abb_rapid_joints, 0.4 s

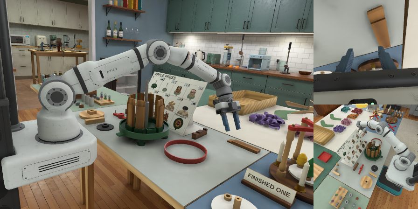R joints 17 61 54 -33 66 -77, 723 -323 87, -11 -49 -86, 96 -27 4, 52. Torso joints 409. Base. Camera -151 -797 428, 63 73 -26, 77 -63 7
MoveAbsJ [17.2,60.7,54.2,-33.2,66.1,-76.7], vmax, fine, tool0;
g_MoveTo 51.7;
Set_torso [409.5];
Set_base [0.0,0.0,0.0];

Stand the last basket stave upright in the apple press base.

MoveAbsJ [16.4,65.5,50.5,-45.0,59.5,-84.7], vmax, fine, tool0;
